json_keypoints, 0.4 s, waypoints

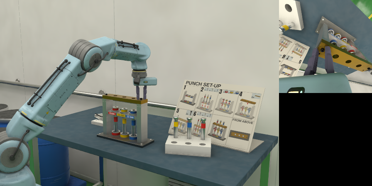R 644 -100 226, 0 0 -100, -67 74 0, 19. Base. Camera -463 -901 497, 80 58 -18, 59 -81 0
{"arm": {"points": [644.0, -99.6, 346.1, 656.6, -114.0, 226.1, 630.5, -85.4, 226.1]}, "base": [0.0, 0.0, 0.000]}

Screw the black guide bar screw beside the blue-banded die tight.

{"arm": {"points": [640.6, -105.6, 346.3, 660.3, -105.1, 226.3, 621.7, -105.6, 226.2]}, "base": [0.1, 0.0, 0.000]}
